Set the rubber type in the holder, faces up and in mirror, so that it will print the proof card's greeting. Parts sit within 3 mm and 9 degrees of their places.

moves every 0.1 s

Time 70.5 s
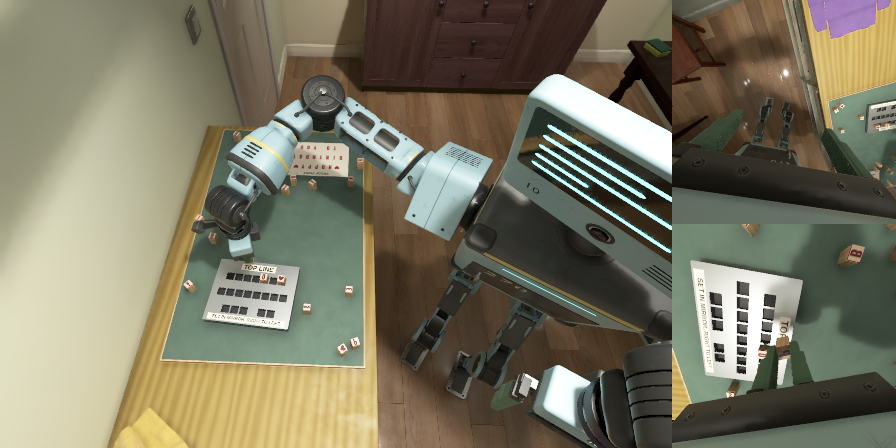C558 R446716363500600500481500598017e494641421 L564630260500600500416500554110e632611250

R510506474500534500500
R507506482500523500500
R504504490499513500500
R501502496
R500500499500502500500
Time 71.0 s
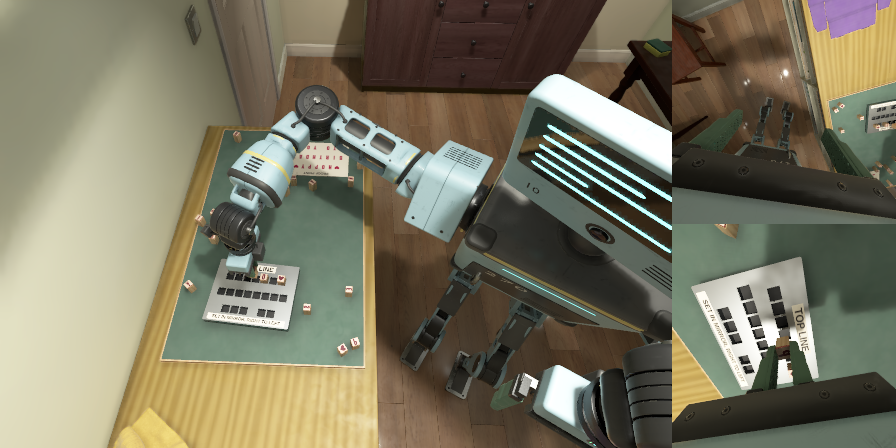C558 R449719356500600500512500599017e491646418 L564630260500600500416500554110e632611250

R500500500
hold
hold
R500504501
R500508501500499500500
R500512501
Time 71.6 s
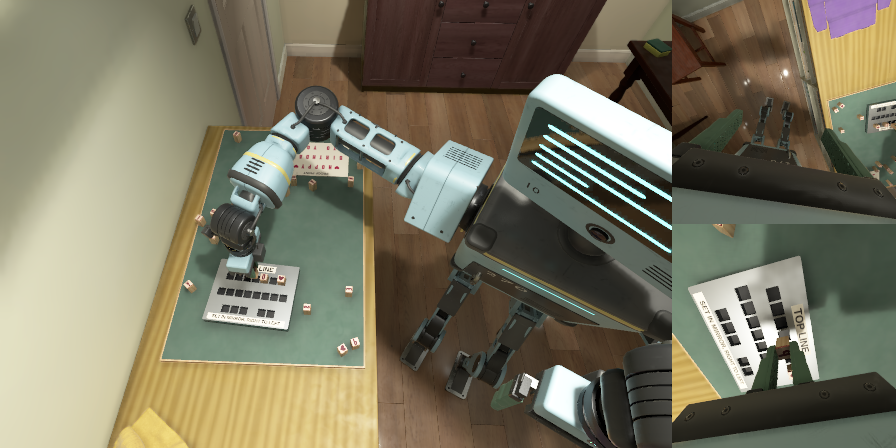C558 R449720356500600500512500599017e491646418 L564630260500600500416500554110e632611250

R500515500
R499516500
R499515500
R500512500
R501508500
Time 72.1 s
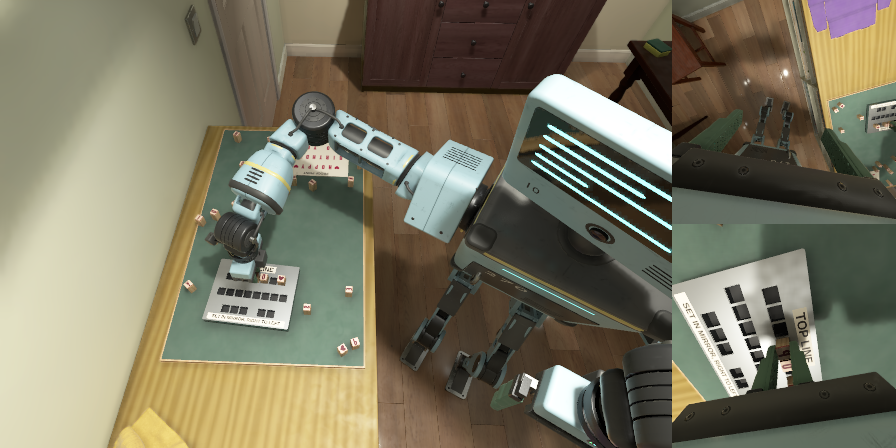C558 R449728356500600500512500599017e489649417 L564630260500600500416500554110e632611250

R500504500
hold
hold
hold
R500501500500500500514
hold
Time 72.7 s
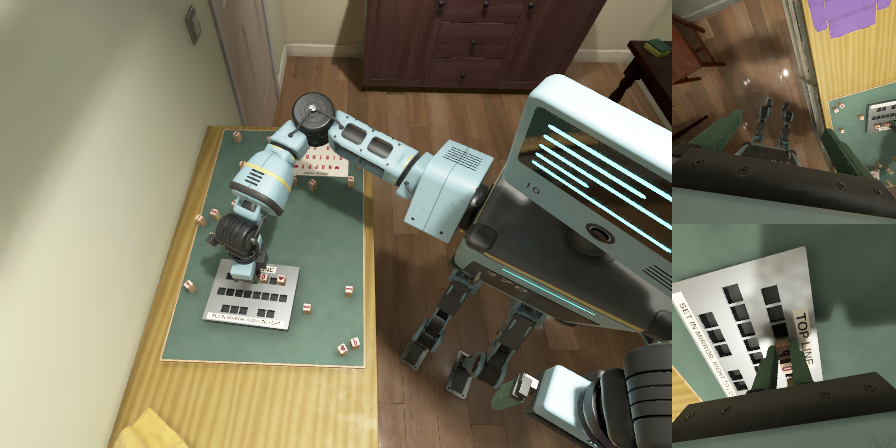C558 R449729356500600500512500599023e489649417 L564630260500600500416500554110e632611250

hold
hold
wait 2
R500495500
R500489500
R501484499e502499503
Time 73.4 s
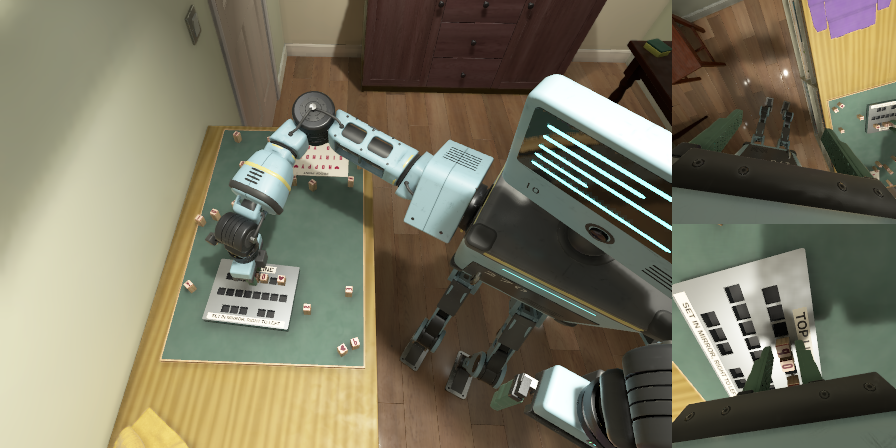C558 R449728356500600500512500599031e490648417 L564630260500600500416500554110e632611250

R505482497e502497502
R513485492500498499500e501496500
R523489486500495499500e501498501
R535494478500493500500
R544498472500492500500
